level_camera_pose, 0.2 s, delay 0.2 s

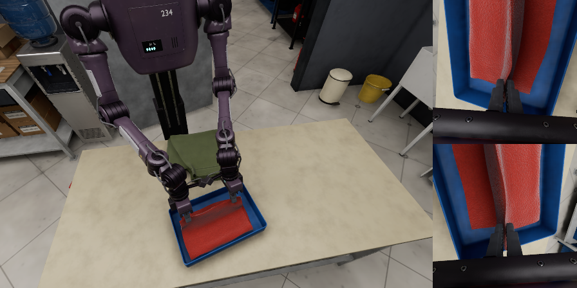R -111 774 281, 14 94 -32, 37 -35 -86, 5. L 67 774 358, 14 94 -32, -37 35 86, 4. Base. Camera 867, 0 77 64, 100 0 0
R472693320514594468537465414005 L517694340514594468463535586004 B500500500

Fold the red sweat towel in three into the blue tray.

R471699324516592464537461416007 L515699343515592464463539584000
